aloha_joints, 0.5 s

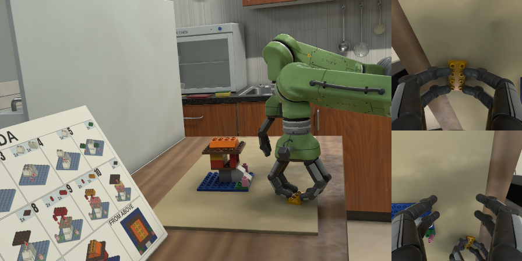R joints -21 -14 31 95 121 146 -42, 398 -75 74, 0 0 -100, -100 -9 0, 72, tips 18 -44 146, 18 44 147, -18 44 147, -18 -44 146. L joints -19 -36 46 87 139 120 -37, 343 109 13, 0 0 -100, 97 -26 0, 17, tips 18 17 130, 18 -16 131, -18 -18 131, -18 18 131. Torso joints 772. Base. Camera 234 1015 366, 35 -92 -20, -94 -34 -8
[-0.323, -0.622, 0.806, 1.511, 2.432, 2.090, -0.652, 0.13, 0.018, 0.017, 0.130, 0.018, -0.016, 0.131, -0.018, -0.018, 0.131, -0.018, 0.018, 0.131, -0.371, -0.250, 0.548, 1.654, 2.120, 2.543, -0.735, 0.57, 0.018, -0.044, 0.146, 0.018, 0.044, 0.147, -0.018, 0.044, 0.147, -0.018, -0.044, 0.146, 0.772, 0.000, 0.000, 0.000]

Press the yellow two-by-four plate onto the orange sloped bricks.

[-0.323, -0.648, 0.861, 1.531, 2.387, 2.166, -0.697, 0.02, 0.018, 0.014, 0.129, 0.018, -0.013, 0.129, -0.018, -0.014, 0.129, -0.018, 0.014, 0.129, -0.371, -0.250, 0.549, 1.654, 2.120, 2.543, -0.736, 0.57, 0.018, -0.044, 0.146, 0.018, 0.044, 0.147, -0.018, 0.044, 0.147, -0.018, -0.043, 0.147, 0.772, 0.000, 0.000, 0.000]
